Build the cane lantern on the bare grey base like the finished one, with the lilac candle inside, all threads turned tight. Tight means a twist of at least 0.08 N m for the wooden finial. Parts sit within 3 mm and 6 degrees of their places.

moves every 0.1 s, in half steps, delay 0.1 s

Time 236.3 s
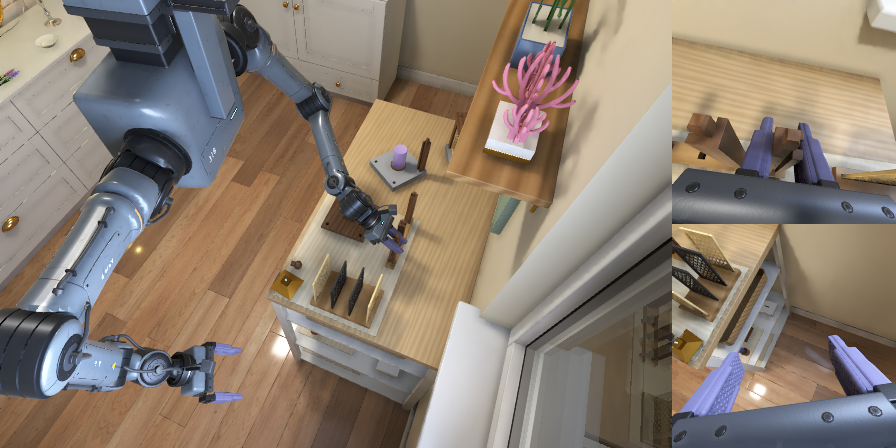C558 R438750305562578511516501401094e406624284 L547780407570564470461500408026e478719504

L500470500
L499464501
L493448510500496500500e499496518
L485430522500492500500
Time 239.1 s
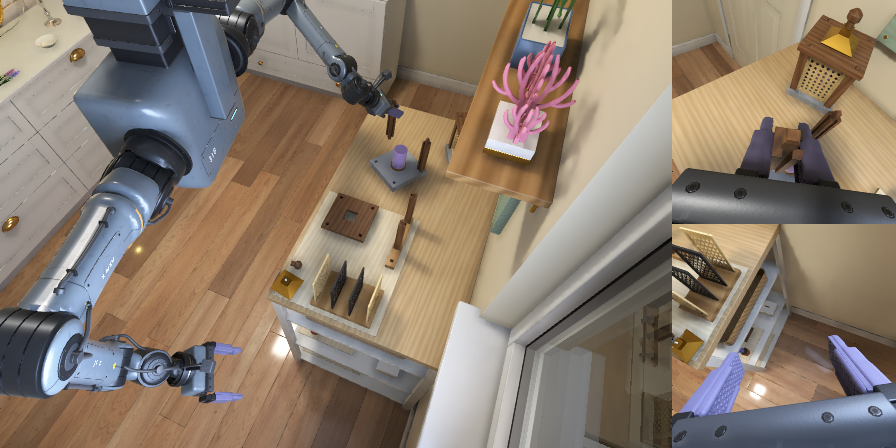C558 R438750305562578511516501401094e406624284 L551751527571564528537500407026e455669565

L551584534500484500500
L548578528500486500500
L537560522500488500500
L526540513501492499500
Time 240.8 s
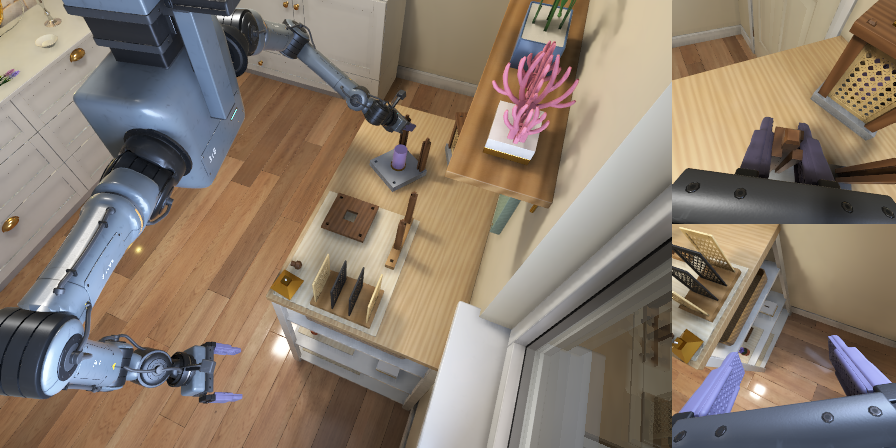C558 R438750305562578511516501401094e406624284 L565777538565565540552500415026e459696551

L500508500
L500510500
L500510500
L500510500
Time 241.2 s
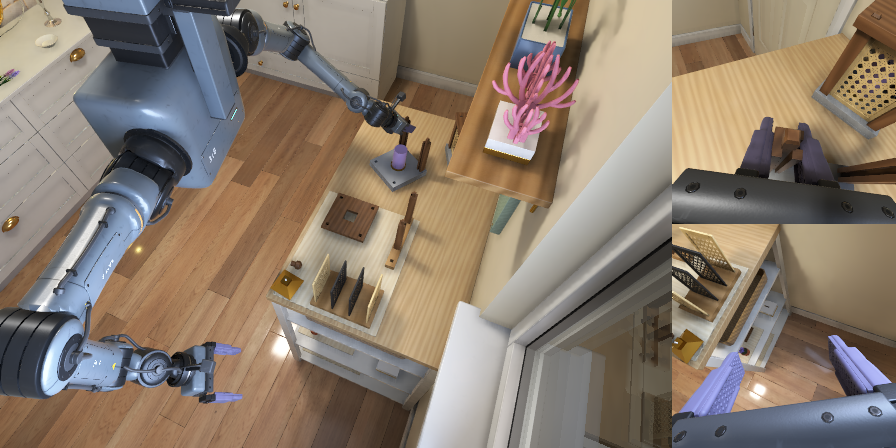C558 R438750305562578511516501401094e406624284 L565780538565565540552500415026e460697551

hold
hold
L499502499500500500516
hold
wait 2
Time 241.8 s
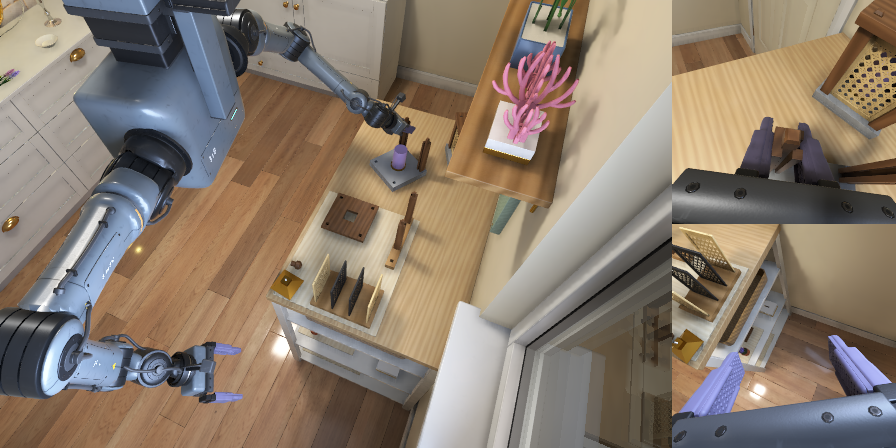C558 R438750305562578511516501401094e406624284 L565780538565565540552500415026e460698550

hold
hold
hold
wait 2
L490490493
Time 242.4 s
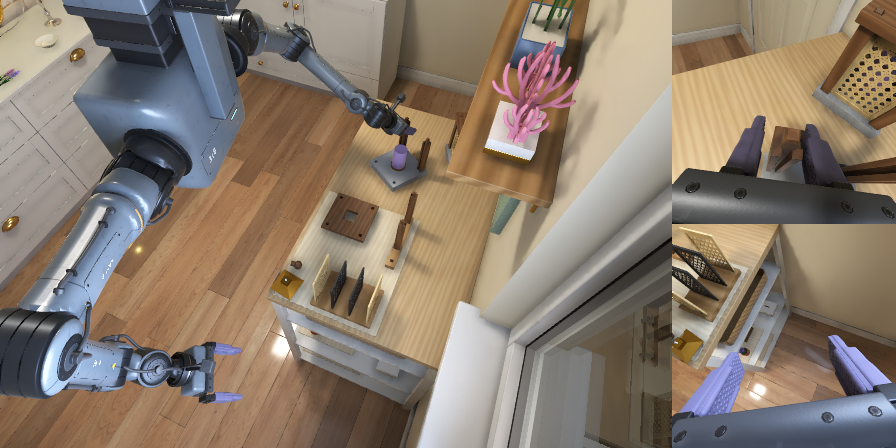C558 R438750305562578511516501401094e406624284 L565781538565565540552500415042e460698550

L478478488
L470470483
L465466478
L462464476
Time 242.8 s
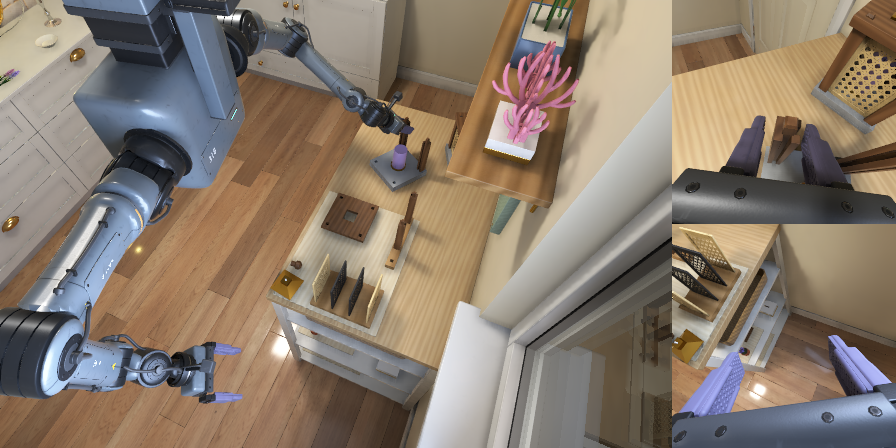C558 R438750305562578511516501401094e406624284 L561776536565565540552500415042e458695553

L464464474500502500500
L466466457500510500500
L473470436500520500500
L486486416500530500500
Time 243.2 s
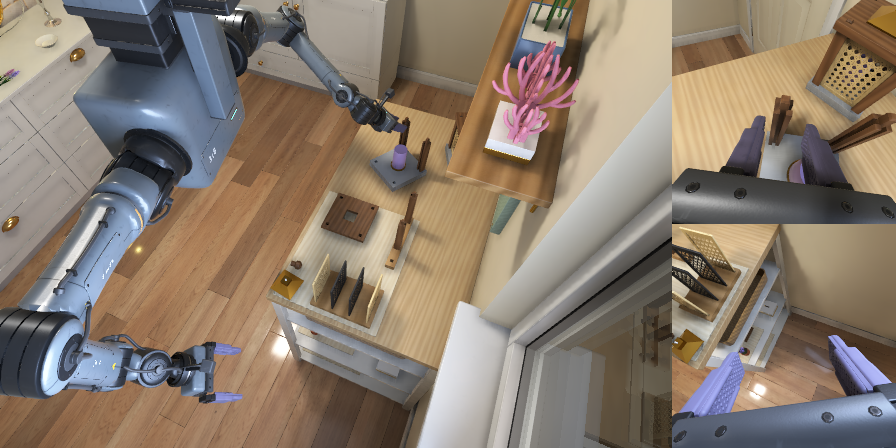C558 R438750305562578511516501401094e406624284 L553768529566565537549500413042e456688558

L501498402500534500500
L505506395500536500500
L505506395499536499500
L504504397499536499500
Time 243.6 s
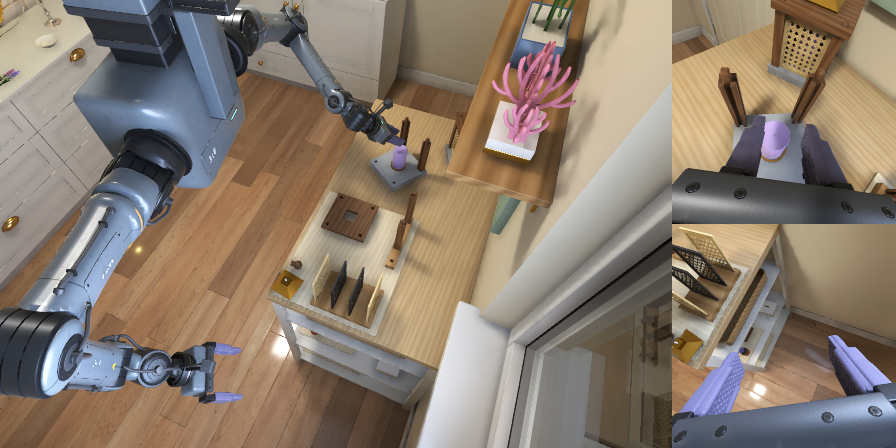C558 R438750305562578511516501401094e406624284 L552767508573565520526500404042e458690556

L504504397500536500500
L503504395500538500500
L503506395500538500500
L503506398500536500500
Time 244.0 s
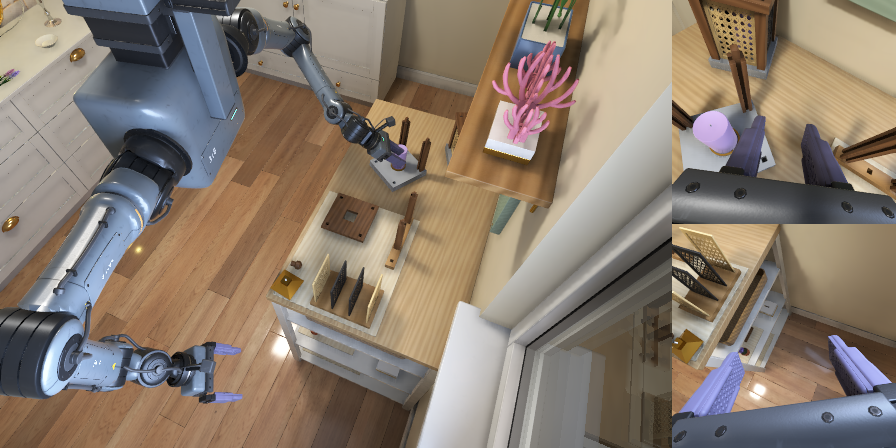C558 R438750305562578511516501401094e406624284 L552768485576565499499500400042e461695551

L503504398499536499500
L500504401499534499500
L500504409500532500500
L501502432500524500500
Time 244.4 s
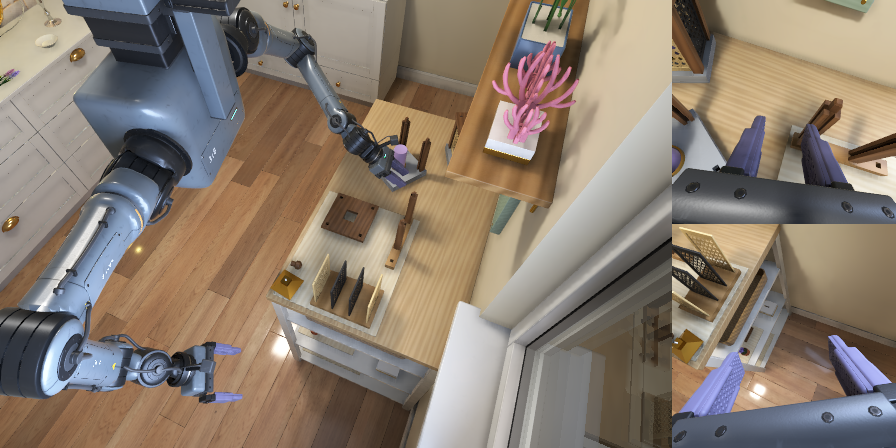C558 R438750305562578511516501401094e406624284 L552769463574564479472500404042e465701545

L500500456499516501500
L498502479499508501500
hold
L500500500
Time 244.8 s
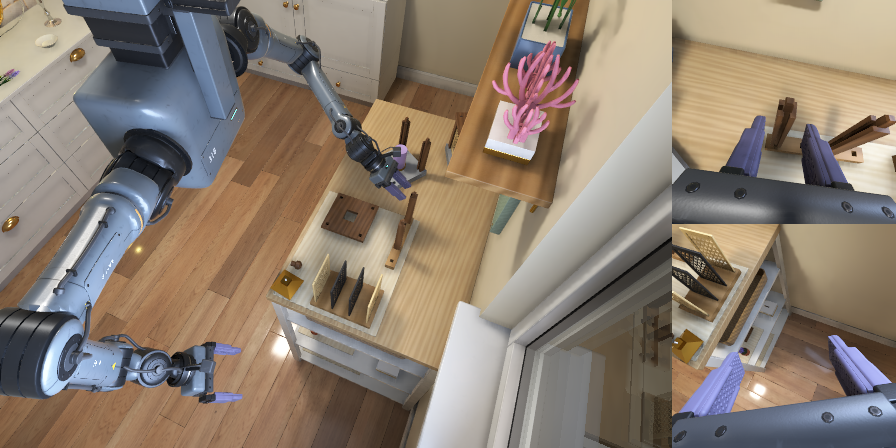C558 R438750305562578511516501401094e406624284 L552769452570564469460500408042e468703541

hold
L503502500
L515514492
L531528485500498500500
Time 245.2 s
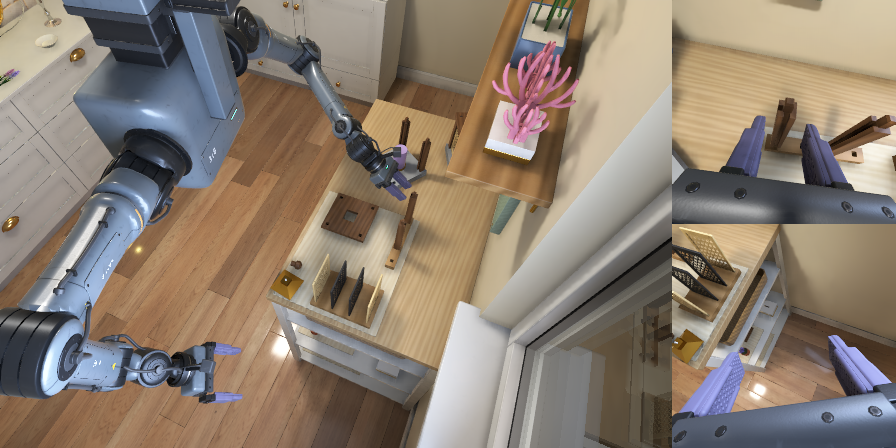C558 R438750305562578511516501401094e406624284 L553770452570564469460500408042e468703541

L539536482
L539538485e511528459
L535532486e510522460
L528526488
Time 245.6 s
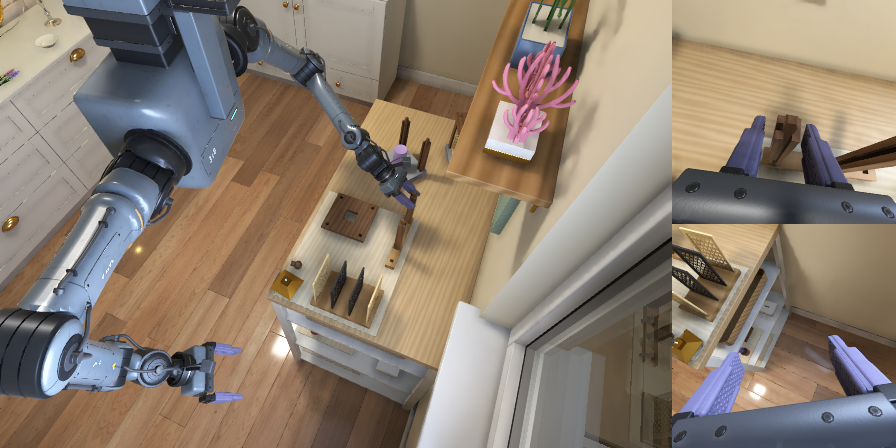C558 R438750305562578511516501401094e406624284 L561778448570564470461500408042e471709533

L517514494
hold
hold
L500500500501500499460
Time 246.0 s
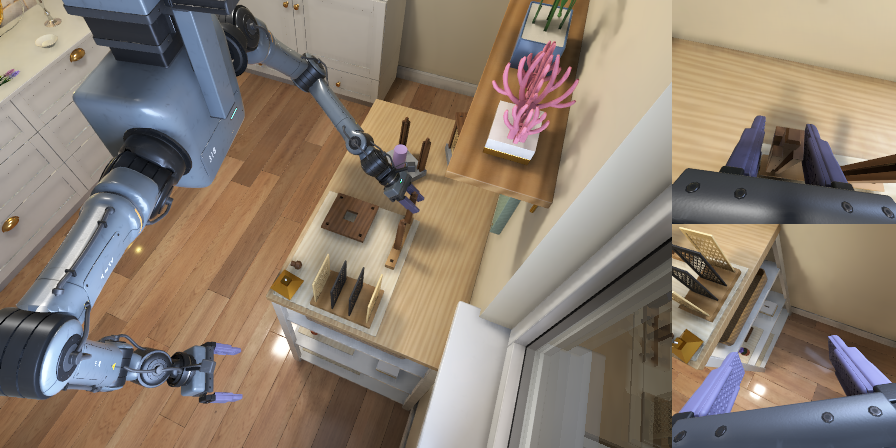C558 R438750305562578511516501401094e406624284 L564780447570564470461500408042e473711528

L500500500501500499460
L500500500500500500460
hold
L500500500500500500473
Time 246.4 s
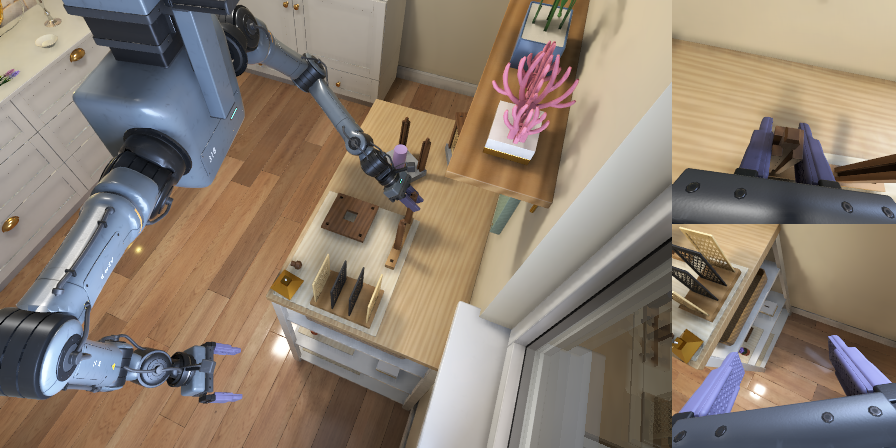C558 R438750305562578511516501401094e406624284 L564780447571564470461500408026e473711528

hold
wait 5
L500490500
L500478500
L501470501
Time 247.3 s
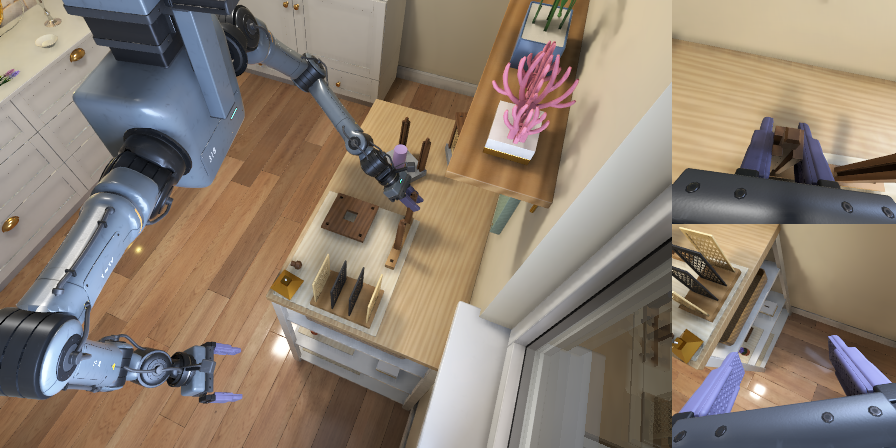C558 R438750305562578511516501401094e406624284 L564780447571564470460500408026e473710529

L500466503
L496460513500508500500
L492460529500518500500
L486480553500526500500
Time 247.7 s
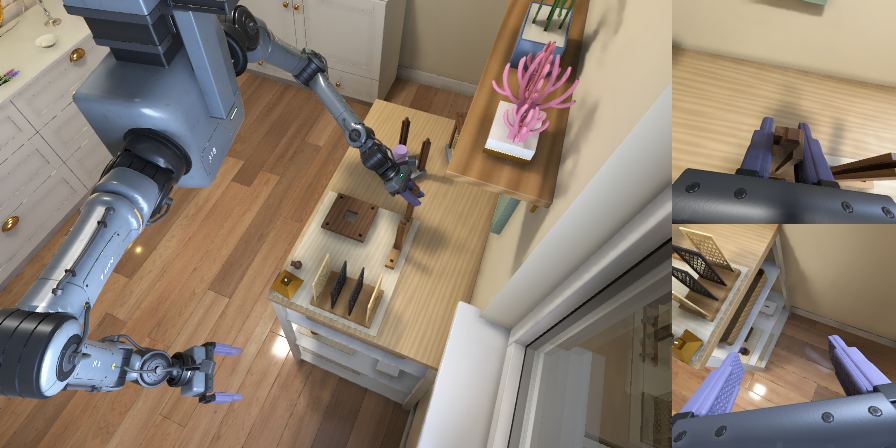C558 R438750305562578511516501401094e406624284 L564772448570564468459501409026e473707533

L481502570499532501500
L478510578499534501500
L478510581500534500500
L477512580500534500500
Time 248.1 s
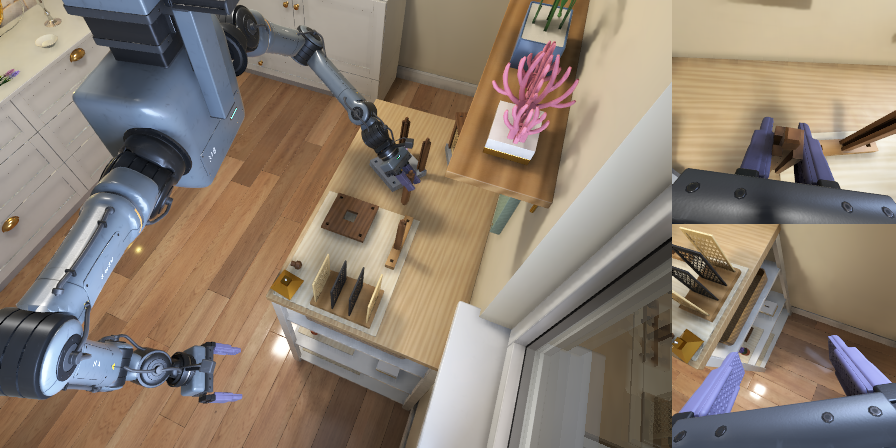C558 R438750305562578511516501401094e406624284 L560770462561564454439500420026e470696546

L477512580500534500500
L478510576500532500500
L481508570500528500500
L485508551500522500500
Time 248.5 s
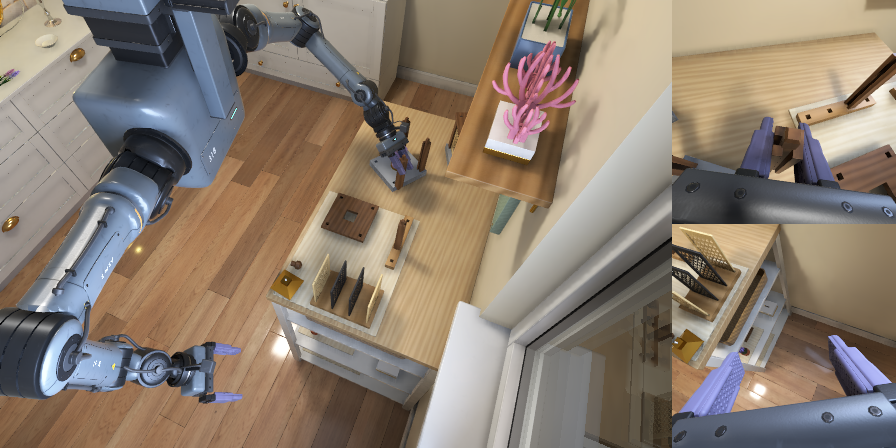C558 R438750305562578511516501401094e406624284 L555773479548564440421500438026e468686554

L491506533501514501500
L496502516501508501500
hold
hold
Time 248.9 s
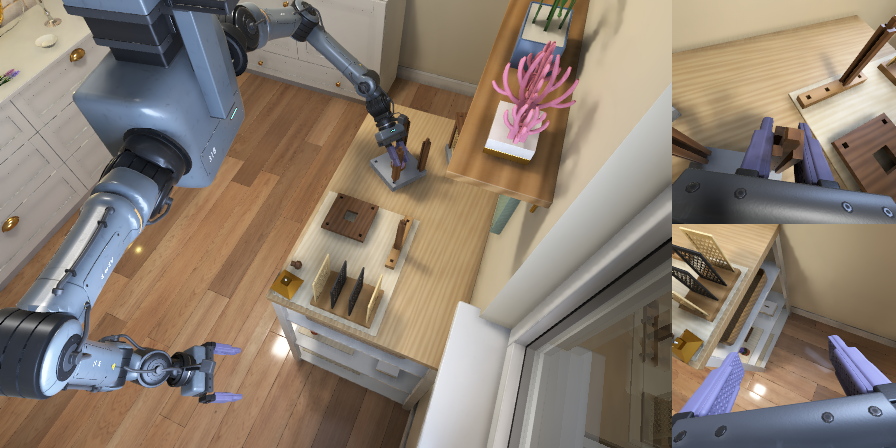C558 R438750305562578511516501401094e406624284 L553774487540564435414500448026e468683555

hold
hold
hold
L500504497
L500510497497500500500
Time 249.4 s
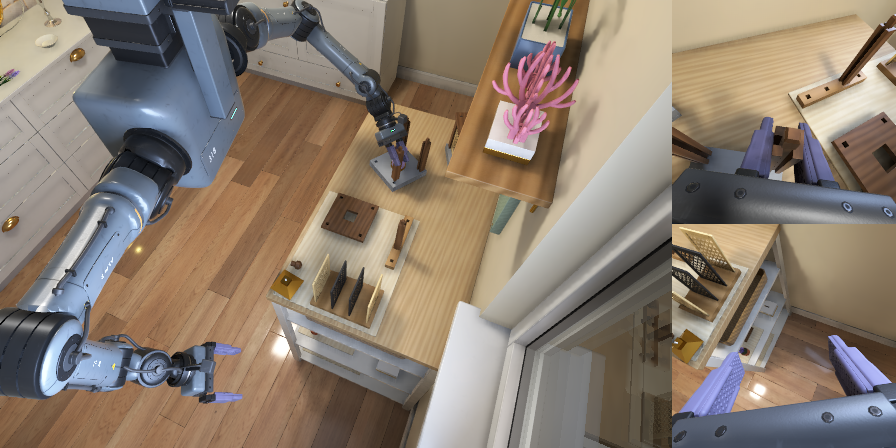C558 R438750305562578511516501401094e406624284 L553774488540565435414500448026e468683555

L499512499
L499510499
L500508500
L500510500
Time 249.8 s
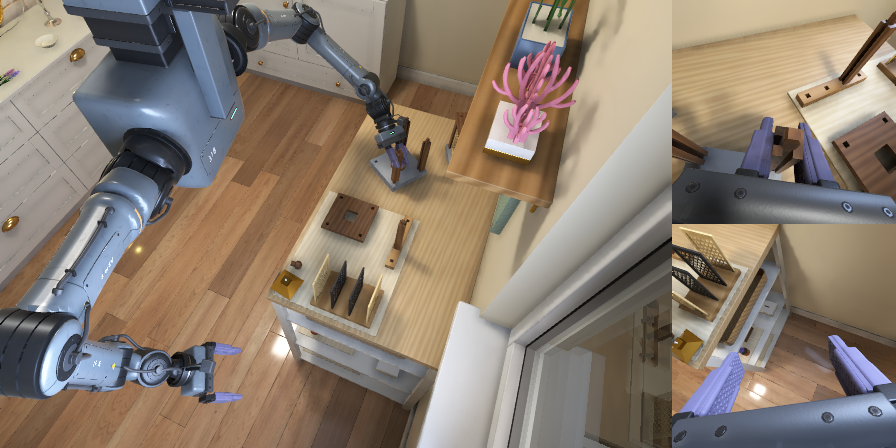C558 R438750305562578511516501401094e406624284 L553776487540564434414500448026e468685554

L500510500
L500510500
L500510500
L500512500
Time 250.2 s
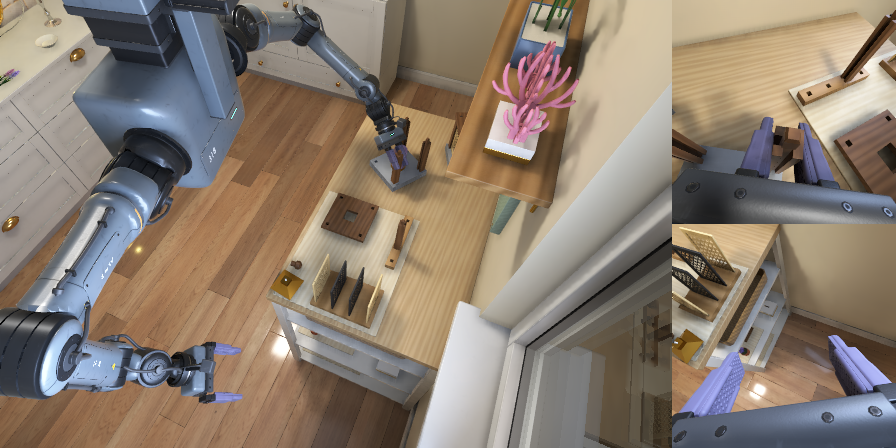C558 R438750305562578511516501401094e406624284 L553779487540564434414500448026e468686553

L500510500
L500510500
hold
L500500500
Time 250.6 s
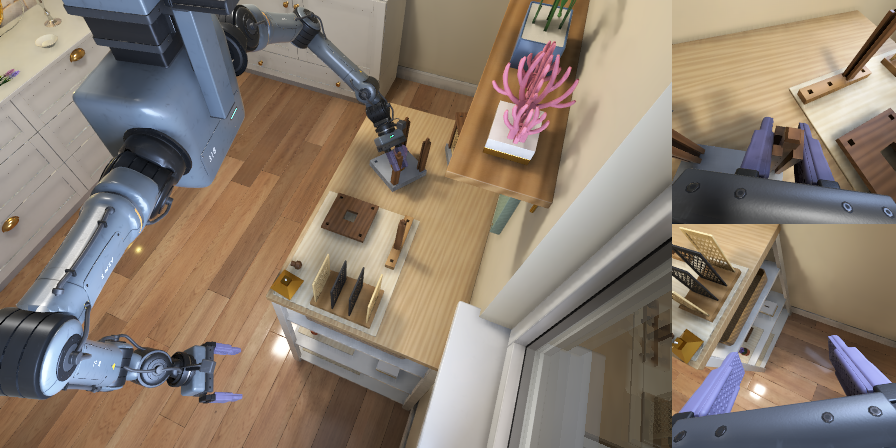C558 R438750305562578511516501401094e406624284 L553780487539564434414500448026e469687552

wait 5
L500500500500500500516
hold
hold
hold
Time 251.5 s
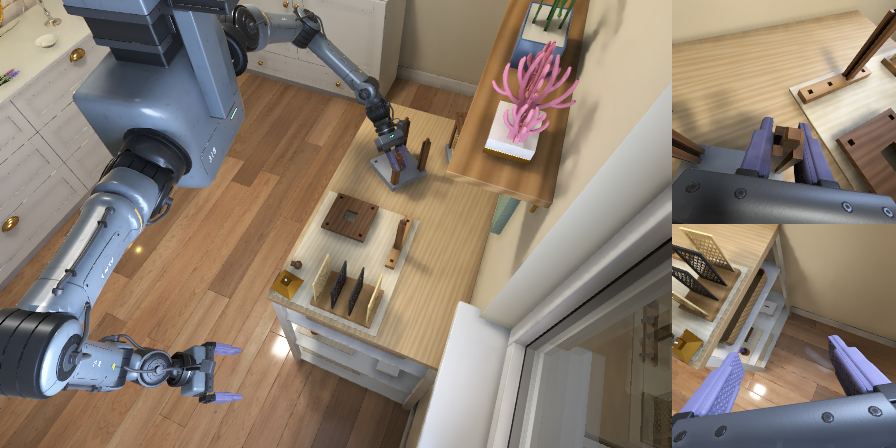C558 R438750305562578511516501401094e406624284 L553780487540564434414500448026e469687553

hold
hold
hold
hold
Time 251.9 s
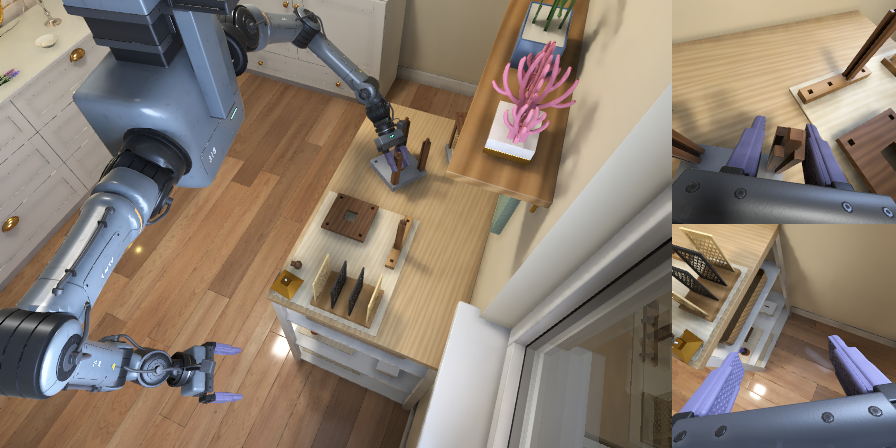C558 R438750305562578511516501401094e406624284 L553780487540564434414500448042e469687552

hold
hold
hold
hold
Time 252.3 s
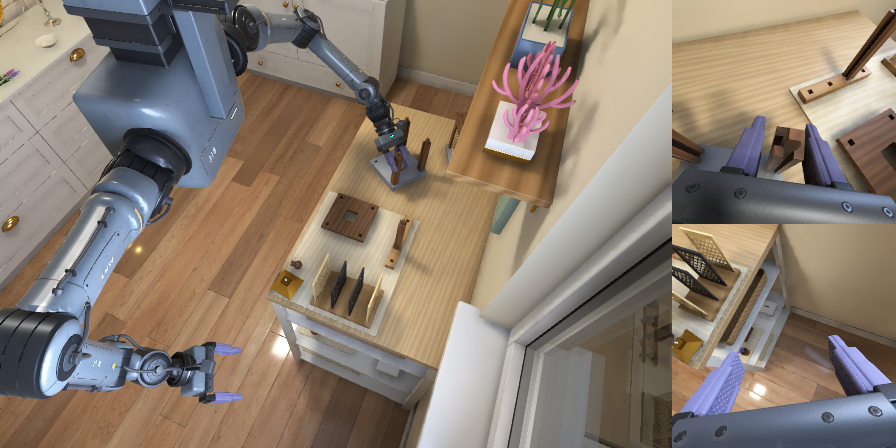C558 R438750305562578511516501401094e406624284 L553780487540564434414500448042e469687553

hold
hold
L493490510
L485478522
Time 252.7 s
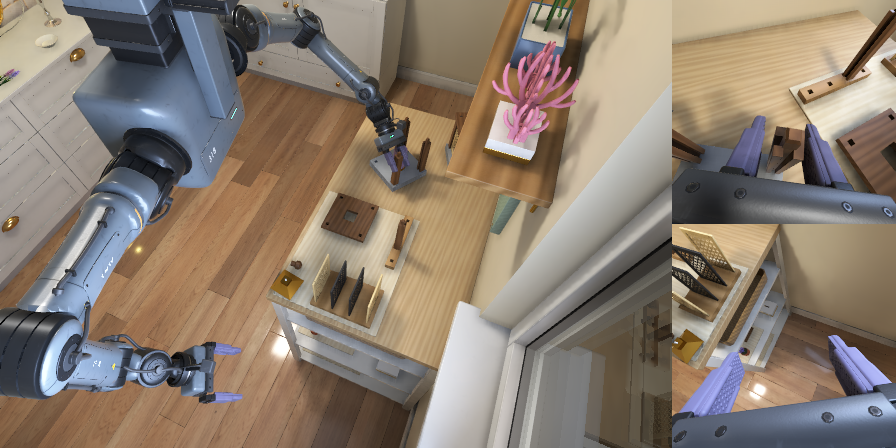C558 R438750305562578511516501401094e406624284 L553780487540564434414500448042e469687553

L480468533
L477466536
L477464536
L476464535500498500500
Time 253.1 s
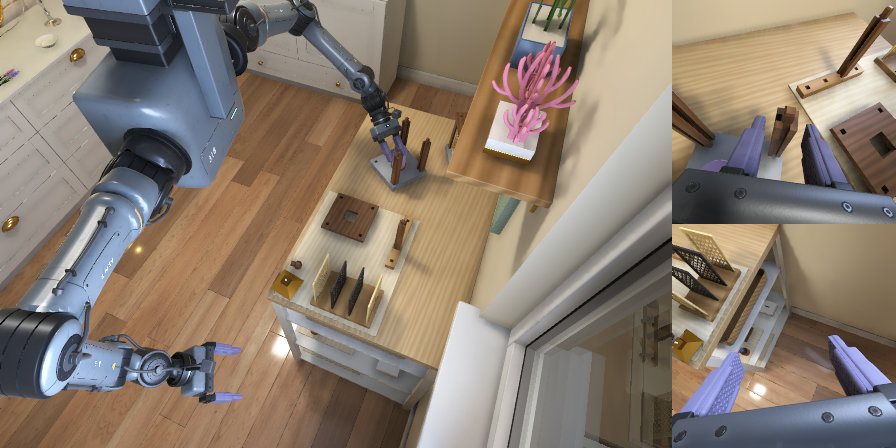C558 R438750305562578511516501401094e406624284 L548773494540564434414500448042e465680558

L465468517500492500500
L452478493500486500500
L444494461500482500500
L446506435500480500500
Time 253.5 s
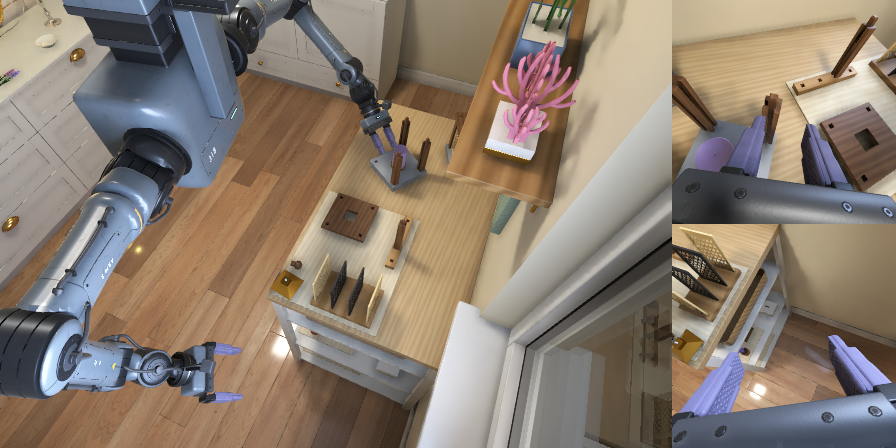C558 R438750305562578511516501401094e406624284 L540767496545564438419500442042e460670564

L454510418499478499500
L468508412499478499500
L485506408500478500500
L501504405500478500500
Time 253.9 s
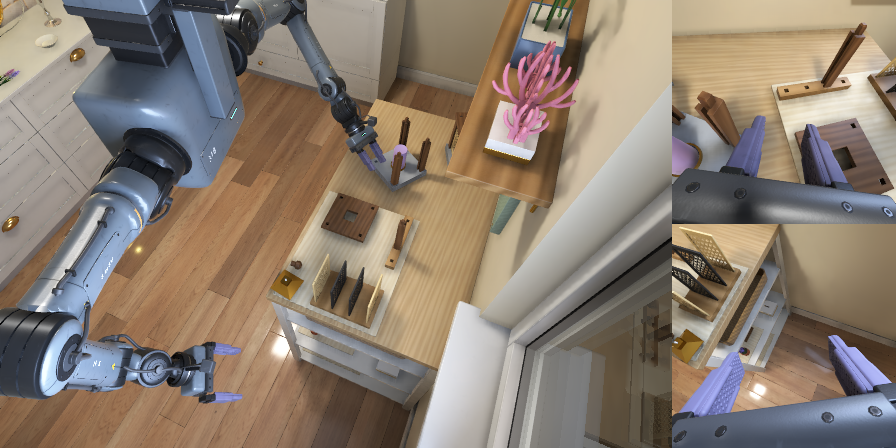C558 R438750305562578511516501401094e406624284 L531769478554564445429500429042e458674563

L513502405500480500500
L520502406500480500500
L523500406500480500500
L523500406500482500500
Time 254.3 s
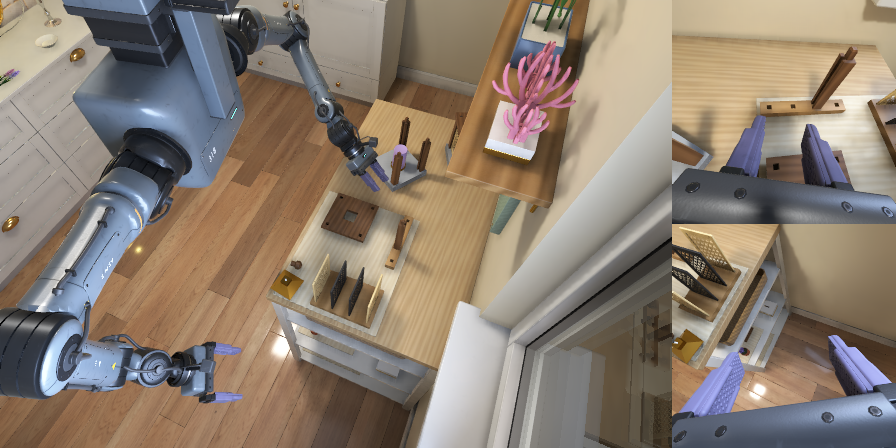C558 R438750305562578511516501401094e406624284 L534770457562564455441500419042e459691554

L524498407500482500500
L523500409501480501500
L520500412500482500500
L517500420500484500500
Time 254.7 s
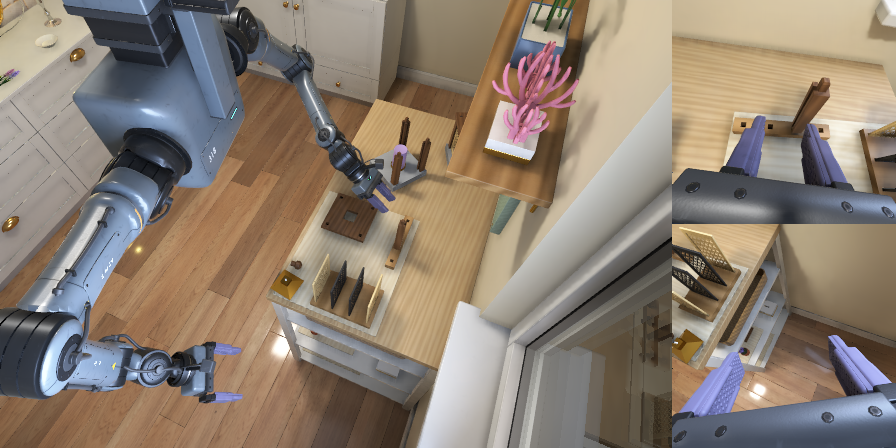C558 R438750305562578511516501401094e406624284 L538770437568564464454500411042e463709538

L514500442501488499500
L510498460501492499500
L504500481500496500500
hold
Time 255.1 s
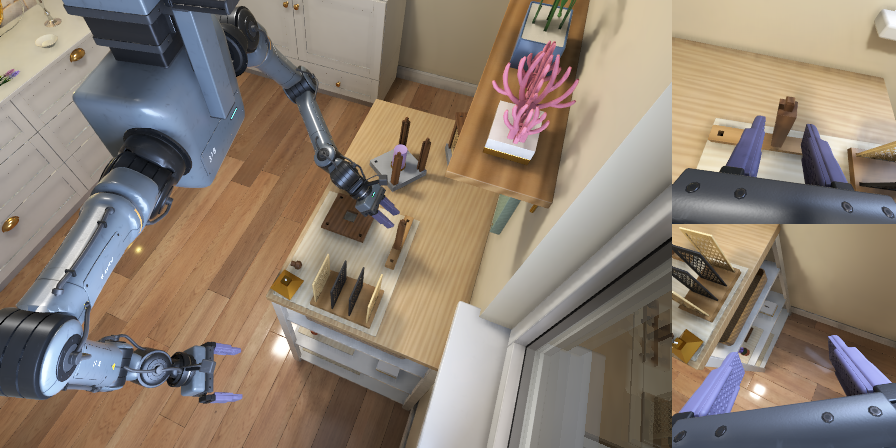C558 R438750305562578511516501401094e406624284 L541769425571564470461500408042e466718523

hold
hold
L515516495
L532532489500502500500
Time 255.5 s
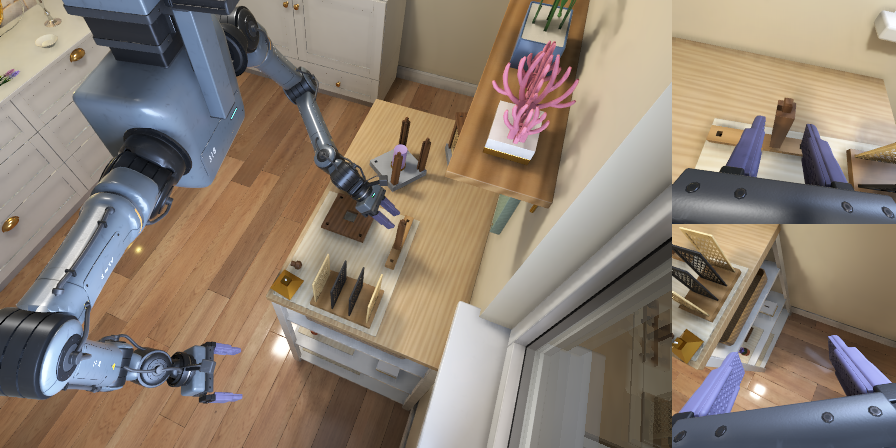C558 R438750305562578511516501401094e406624284 L541770425571564470461500408042e466718522

L541536483
L539536485
L535532486
L528526488
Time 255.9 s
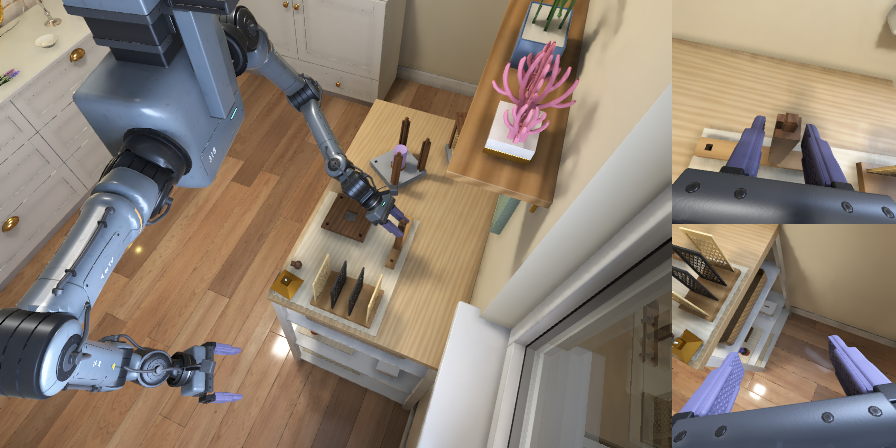C558 R438750305562578511516501401094e406624284 L550778422571564470460500408042e469720516

L517514494
hold
hold
L499500501500500500460
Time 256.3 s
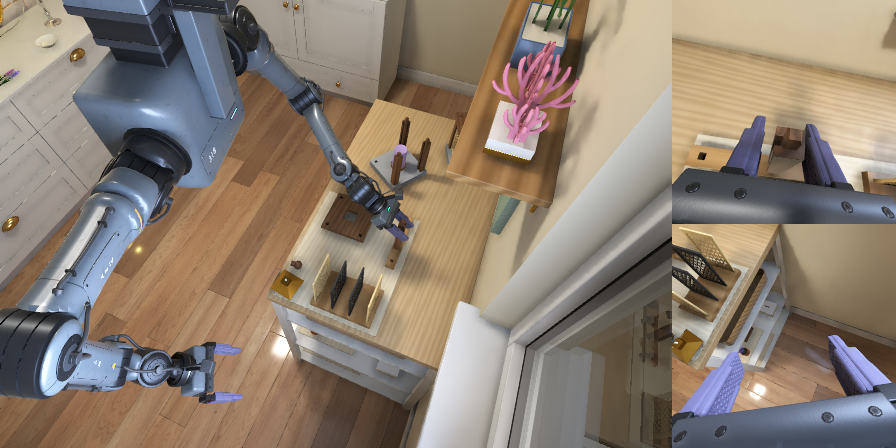C558 R438750305562578511516501401094e406624284 L553780420571564469460500408042e470720512

L500500500500500500460
L500500500500500500460
hold
L499500499500500500473
hold
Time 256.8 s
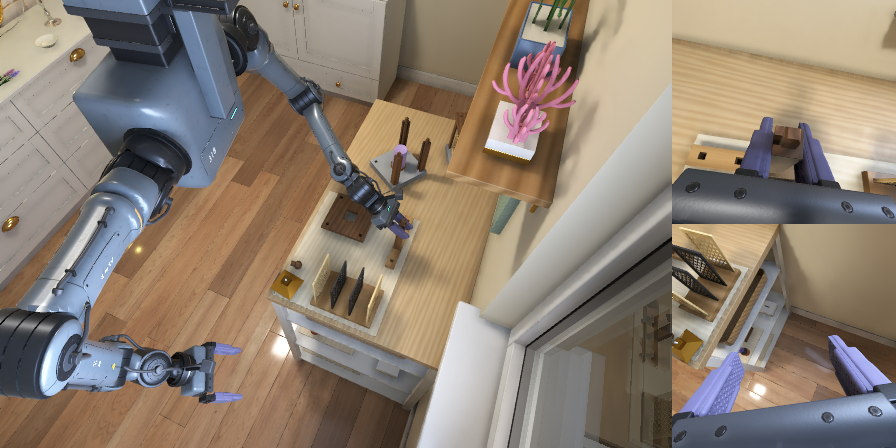C558 R438750305562578511516501401094e406624284 L553780420571564469460500408026e470720512

L500500500
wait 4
L500490500
L500478500
L500470500
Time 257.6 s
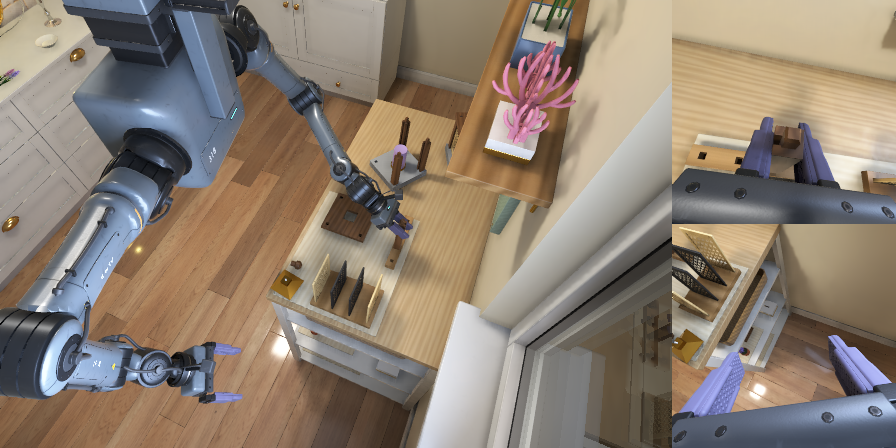C558 R438750305562578511516501401094e406624284 L553780420571564469460500408026e470720512

L499466501500502500500
L492458517500506500500
L484456540500510500500
L472474567500514500500
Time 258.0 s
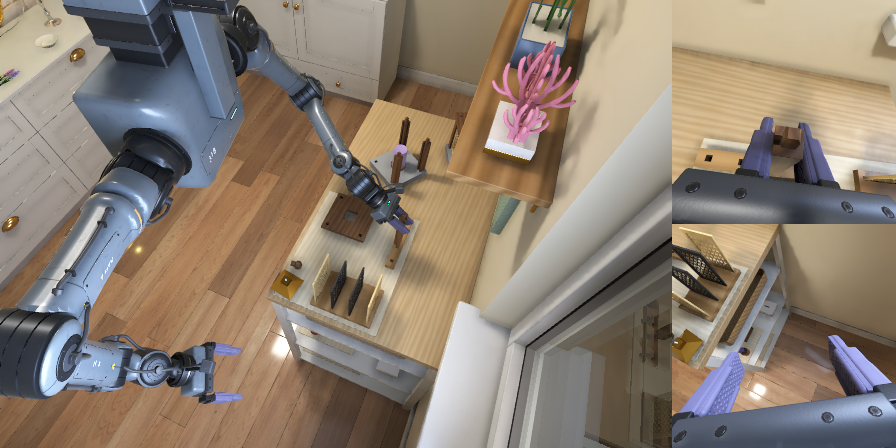C558 R438750305562578511516501401094e406624284 L552772422570564468458500409026e471718517

L463492586500516500500
L458500595500518500500
L459500596500518500500
L459502596500518500500
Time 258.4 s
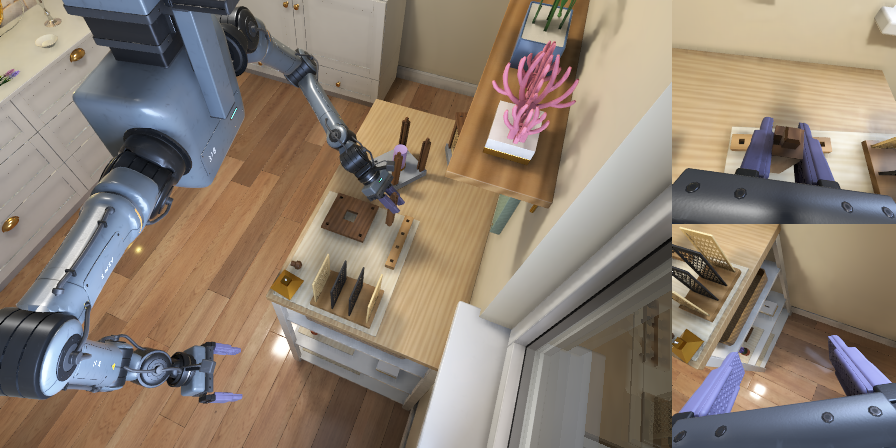C558 R438750305562578511516501401094e406624284 L545768439566564460448500415026e465709537

L459502596500518500500
L460502595500518500500
L460500595500518500500
L466502597500518500500
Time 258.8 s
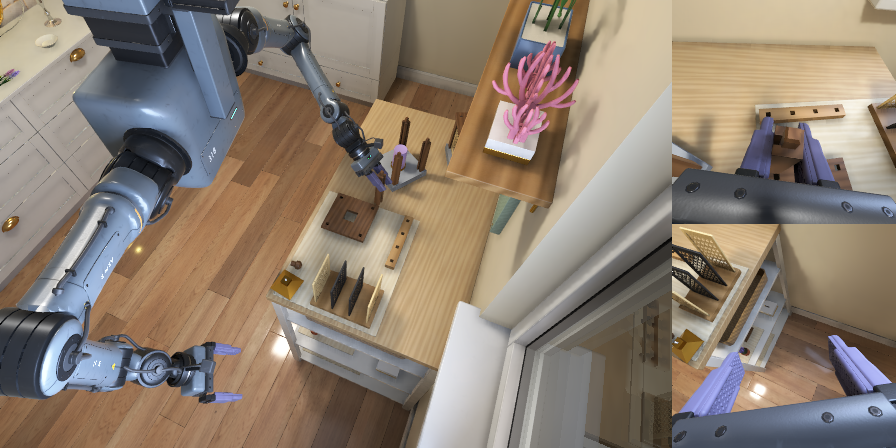C558 R438750305562578511516501401094e406624284 L536769460560564452437501422026e459691554

L473506601500518500500
L485508601500518500500
L493508601500518500500
L503510602500518500500
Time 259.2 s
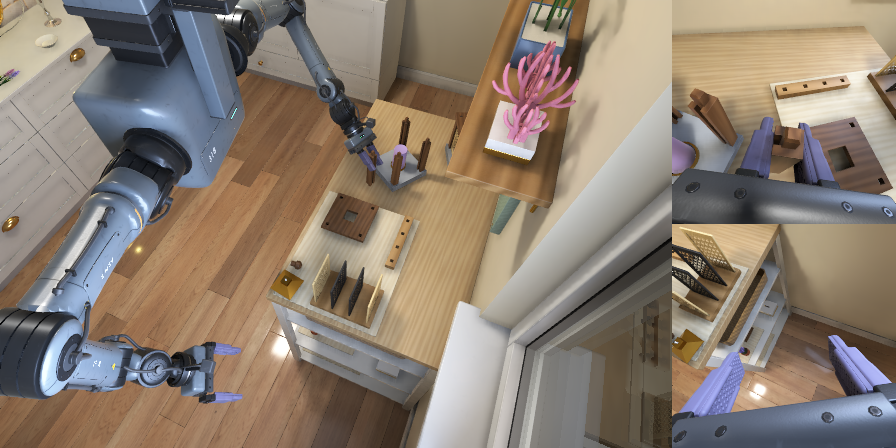C558 R438750305562578511516501401094e406624284 L530770482553564444427501432026e456674564

L513512600500518500500
L524514594500518500500
L529514583500516500500
L524512562501512501500
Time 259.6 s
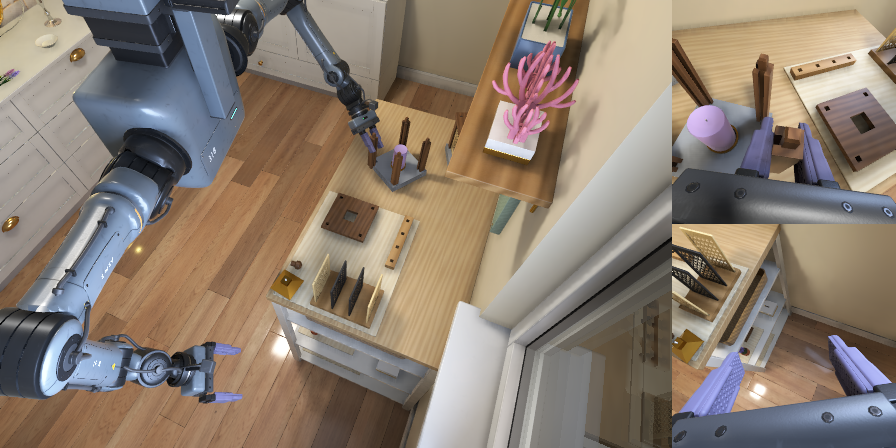C558 R438750305562578511516501401094e406624284 L533772504544564437418501443026e457667565

L518508539501508501500
L510504518
hold
L500502500
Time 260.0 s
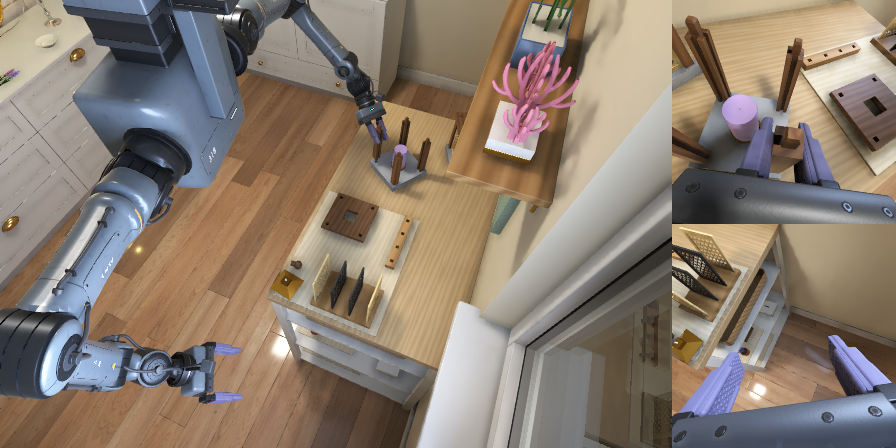C558 R438750305562578511516501401094e406624284 L537774514540564435414500448026e458670564

hold
hold
L499504499499500499500
L499508499
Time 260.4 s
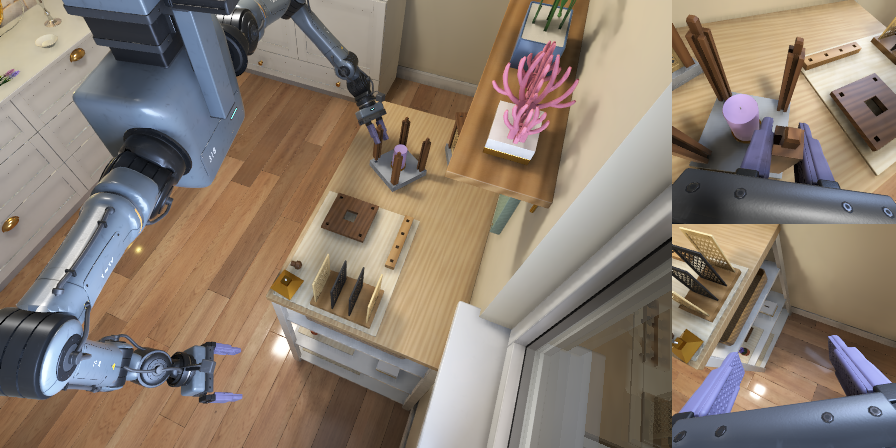C558 R438750305562578511516501401094e406624284 L537774514540564435415500448026e458670564

L499510499
L501510499
L501510501
L500510500
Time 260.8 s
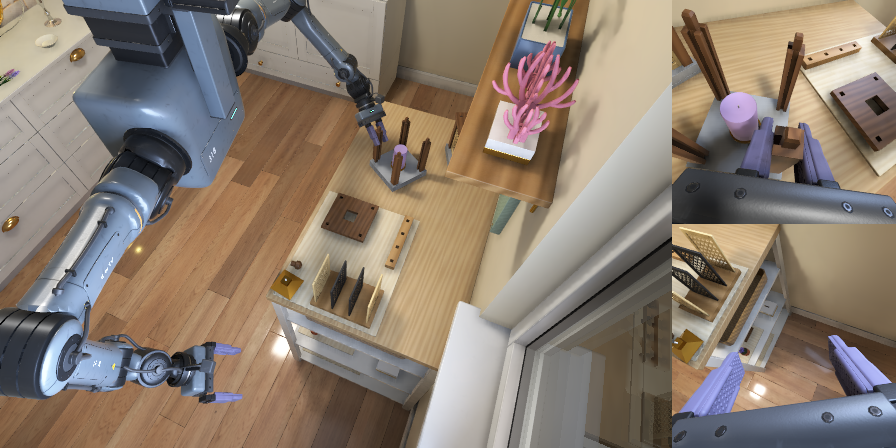C558 R438750305562578511516501401094e406624284 L537776514540564434415501448026e458672564

L500510500
L500510500
L500510500
L500510500
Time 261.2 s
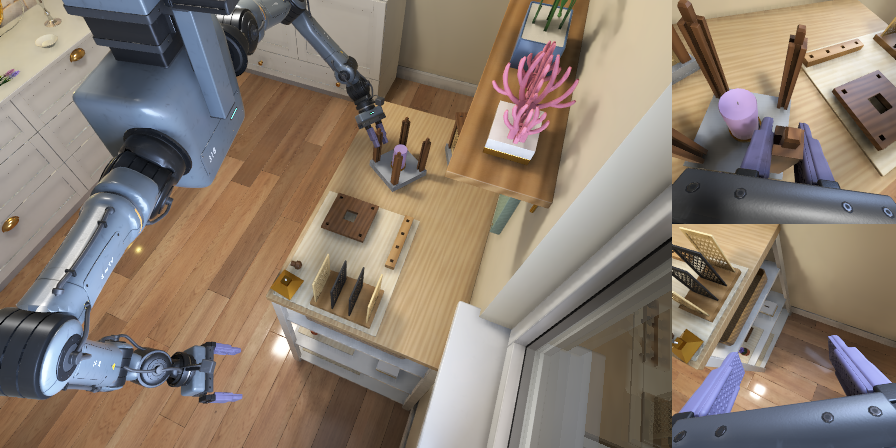C558 R438750305562578511516501401094e406624284 L537778514540564434415500448026e458674563

L500510500
L500510500
hold
L500504500
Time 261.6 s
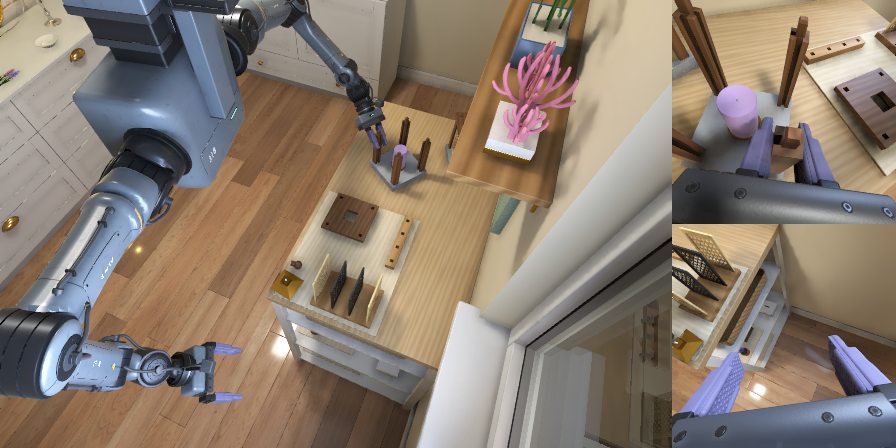C558 R438750305562578511516501401094e406624284 L537780514540564434415500448026e458676562

hold
hold
L500500500
hold
hold
hold
L500500500500500500516
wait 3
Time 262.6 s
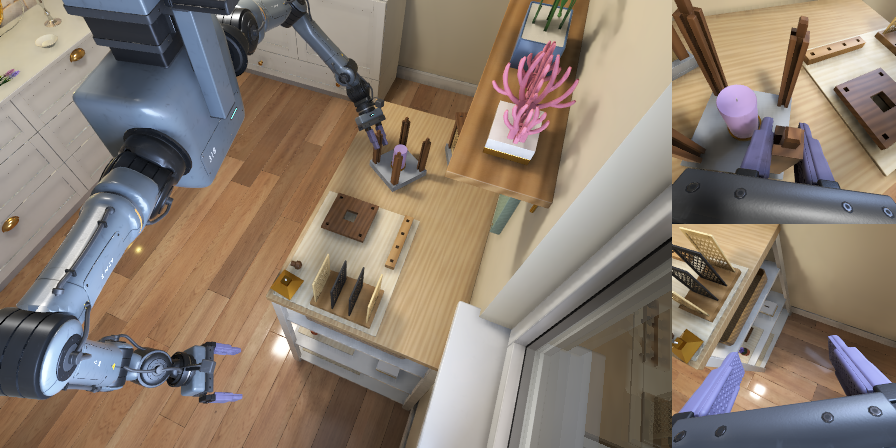C558 R438750305562578511516501401094e406624284 L537780514540564434415500448026e458676562

hold
hold
hold
hold
